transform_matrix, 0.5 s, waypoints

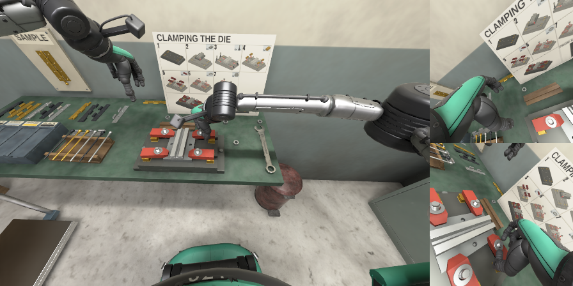R 500 1 66, 7 -1 -100, 92 40 6, 13, tips 17 27 107, 18 65 108, 6 45 64, -10 42 57, -22 42 52. L 574 194 194, 0 0 -100, -100 -2 0, 71, tips 15 -5 125, 23 -91 125, 6 -91 125, -10 -40 66, -21 -39 59. Base. Camera 143 -7 427, 64 -7 -76, -9 -100 1
right matrix: -0.396 0.916 0.067 0.500 0.918 0.397 -0.009 0.001 -0.035 0.058 -0.998 0.066; gripper: 0.013; thumb: 0.017 0.027 0.107; index: 0.018 0.065 0.108; middle: 0.006 0.045 0.064; ring: -0.010 0.042 0.057; little: -0.022 0.042 0.052
left matrix: 0.022 -1.000 0.001 0.574 -1.000 -0.022 0.002 0.194 -0.002 -0.001 -1.000 0.194; gripper: 0.071; thumb: 0.015 -0.005 0.125; index: 0.023 -0.091 0.125; middle: 0.006 -0.091 0.125; ring: -0.010 -0.040 0.066; little: -0.021 -0.039 0.059
base: 0.000 0.000 0.000

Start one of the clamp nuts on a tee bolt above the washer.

right matrix: -0.396 0.917 0.037 0.489 0.918 0.397 -0.006 -0.049 -0.020 0.032 -0.999 0.116; gripper: 0.024; thumb: 0.016 0.020 0.107; index: 0.016 0.073 0.107; middle: 0.006 0.044 0.074; ring: -0.010 0.041 0.062; little: -0.021 0.038 0.057
left matrix: 0.528 -0.849 0.001 0.642 -0.849 -0.528 0.006 0.166 -0.005 -0.004 -1.000 0.094; gripper: 0.049; thumb: 0.015 -0.014 0.124; index: 0.023 -0.079 0.125; middle: 0.006 -0.078 0.125
